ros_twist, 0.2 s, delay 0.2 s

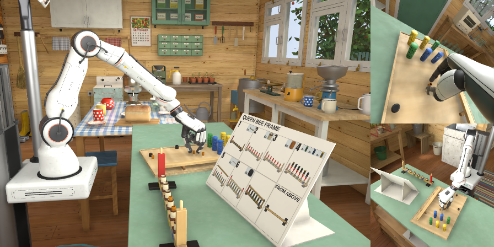R 646 138 30, 0 0 -100, 94 -33 0, 5, tips 22 48 176, 22 87 177, 9 62 97, -14 57 87, -30 57 78. Base. Camera 386 -1229 486, 15 96 -23, 99 -15 1

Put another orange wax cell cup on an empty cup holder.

twist: {linear: {x: -0.003, y: 0.002, z: 0.002}, angular: {x: 0.01, y: 0.00, z: -0.04}}
gripper: {position: 0.000}
thumb: {thumb_x: -0.001, thumb_y: 0.021, thumb_z: 0.000}
index: {index_x: 0.005, index_y: -0.019, index_z: 0.002}
middle: {middle_x: 0.000, middle_y: 0.000, middle_z: 0.000}
ring: {ring_x: 0.000, ring_y: 0.000, ring_z: 0.000}
little: {little_x: 0.000, little_y: 0.000, little_z: 0.000}
cmd_vel: {linear: {x: 0.000, y: 0.000}, angular: {z: 0.00}}
